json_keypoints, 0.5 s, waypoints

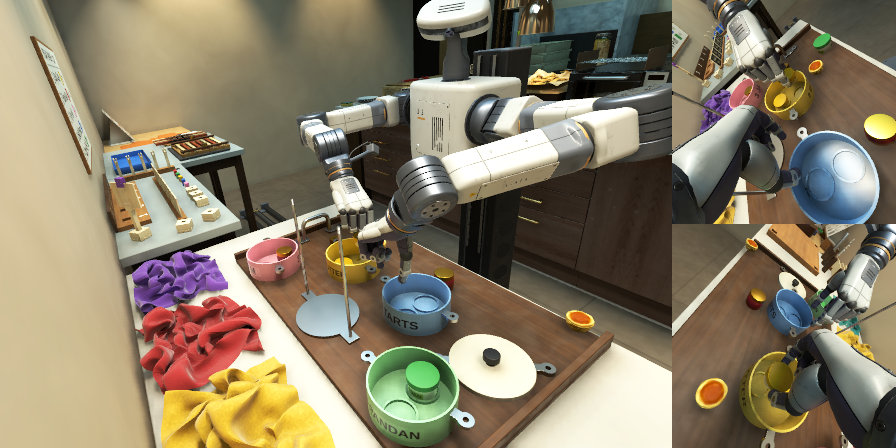R 461 190 96, 0 0 -100, 1 100 0, 24, tips 15 19 124, 15 73 125, 7 44 68, -10 41 60, -21 41 54. L 487 366 108, 0 -1 -100, -17 99 0, 30, tips 15 -16 124, 15 -78 126, 6 -43 74, -10 -40 66, -21 -39 60. Base. Camera 768 867 488, -31 -85 -43, -92 38 -10
{"right": {"points": [461.6, 189.9, 216.2, 461.2, 167.7, 96.2, 461.4, 211.8, 96.2], "thumb": [14.8, 19.4, 124.1], "index": [14.7, 73.4, 125.3], "middle": [6.6, 43.7, 67.6], "ring": [-9.9, 41.2, 60.3], "little": [-21.2, 40.6, 54.2]}, "left": {"points": [487.4, 366.5, 227.8, 483.0, 390.4, 107.7, 491.4, 341.4, 107.9], "thumb": [15.3, -15.9, 124.2], "index": [14.7, -77.9, 125.6], "middle": [6.4, -43.2, 74.3], "ring": [-9.8, -39.7, 65.6], "little": [-21.1, -39.2, 59.5]}, "base": [0.0, 0.0, 0.000]}

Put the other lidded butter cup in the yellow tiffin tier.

{"right": {"points": [461.9, 189.7, 164.6, 461.4, 175.0, 44.6, 461.6, 204.2, 44.5], "thumb": [14.9, 25.2, 123.4], "index": [15.1, 68.0, 124.6], "middle": [6.6, 43.6, 68.2], "ring": [-10.0, 41.4, 60.2], "little": [-20.7, 40.5, 54.1]}, "left": {"points": [487.4, 366.5, 227.8, 483.0, 390.2, 107.7, 491.3, 341.5, 107.9], "thumb": [15.3, -16.7, 124.2], "index": [14.8, -78.4, 125.7], "middle": [6.4, -43.2, 74.4], "ring": [-9.9, -39.5, 64.8], "little": [-21.0, -39.3, 60.0]}, "base": [0.0, -0.1, 0.000]}
